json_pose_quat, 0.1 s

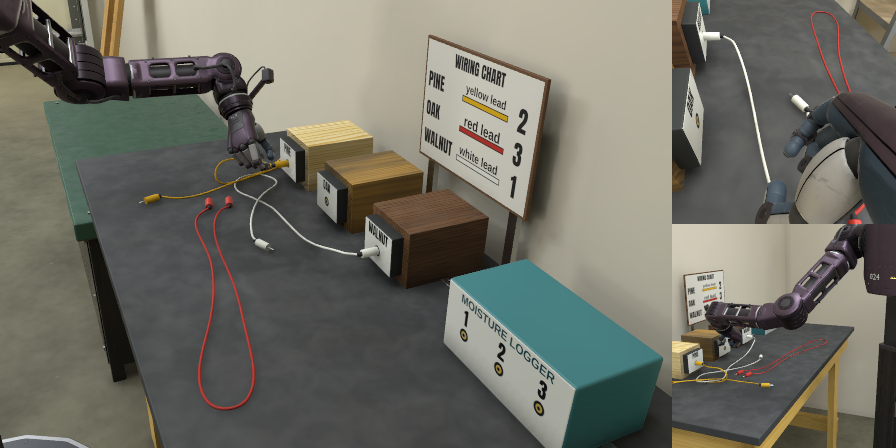R 342 -526 91, 6 -55 -83, -99 5 -11, 12, tips 14 22 90, 14 57 91, 5 36 62, -8 34 56, -18 33 50. Base. Camera -826 -738 586, 88 6 -46, 8 -100 2
{"arm": {"position": [0.342, -0.526, 0.091], "rotation": [0.171, 0.648, -0.704, 0.233], "gripper": 0.012, "thumb": [0.014, 0.022, 0.090], "index": [0.014, 0.057, 0.091], "middle": [0.005, 0.036, 0.062], "ring": [-0.008, 0.034, 0.056], "little": [-0.018, 0.033, 0.050]}, "base": [0.000, 0.000, 0.000]}

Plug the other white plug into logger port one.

{"arm": {"position": [0.294, -0.531, 0.083], "rotation": [0.210, 0.570, -0.770, 0.195], "gripper": 0.013, "thumb": [0.014, 0.021, 0.090], "index": [0.014, 0.058, 0.091], "ring": [-0.008, 0.034, 0.055], "little": [-0.018, 0.033, 0.049]}}
